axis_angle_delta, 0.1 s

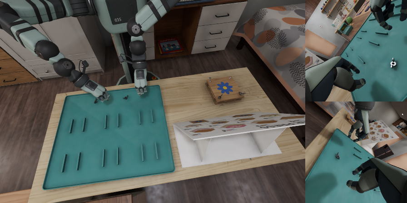R 497 -184 81, 0 1 -100, 60 80 1, 11, tips 13 23 104, 13 56 106, 6 37 62, -8 34 55. L 504 -9 80, 0 0 -100, -98 17 0, 10, tips 13 -23 104, 13 -55 105, 6 -37 63, -8 -34 55. Base. Camera 900 -23 619, -51 9 -85, 24 97 -4

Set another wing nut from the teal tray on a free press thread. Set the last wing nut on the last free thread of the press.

right position: -1.4 -4.9 -0.5; rotation: -0.03 -0.03 1.00 9.0; gripper: 1.0; thumb: 0.0 -0.1 0.0; index: 0.0 0.0 -0.1; middle: 0.0 0.0 0.0; ring: 0.0 0.0 0.0
left position: -2.2 -4.1 -0.4; rotation: 0.01 0.01 1.00 6.5; gripper: 1.0; thumb: 0.0 0.1 0.0; index: 0.0 0.0 0.0; middle: 0.0 0.0 0.0; ring: 0.0 0.0 0.0
base: 0.0 0.0 0.0
